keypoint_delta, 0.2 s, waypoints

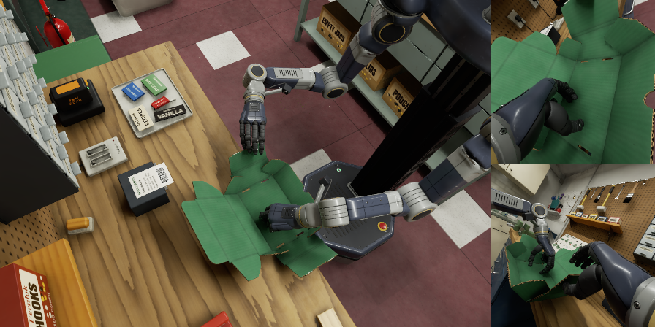R 84 893 533, 6 66 -75, -10 -74 -66, 45, tips 14 17 124, 21 76 126, 4 77 125, -13 77 121, -27 79 110. L 148 1001 339, -1 100 0, 96 1 -27, 45, tips 15 -17 124, 24 -76 126, 6 -77 125, -10 -40 67, -22 -39 59. Base. Camera 1899, 4 88 47, 100 -5 0

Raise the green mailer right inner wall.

R523471450512495497516501503t500501501i500500500m500500501r500499501l500500500 L502510500496499501505500499t501497500i500498500m500500500r500500500l500502498 B500500500
